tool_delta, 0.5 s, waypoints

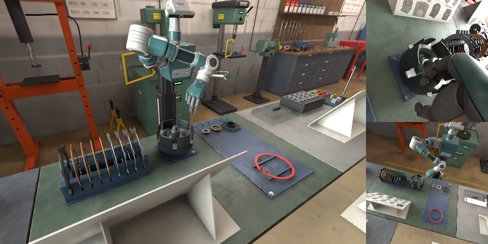R 64 366 775, -16 98 7, -40 0 -92, 27, tips 15 25 124, 23 68 125, 7 68 125, -10 40 66, -21 39 59. Base. Camera 524, 1 49 87, 100 -2 0

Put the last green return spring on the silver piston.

R586315537498500488499t500500500i500500500m500500500r500500500l500500500 B500500500
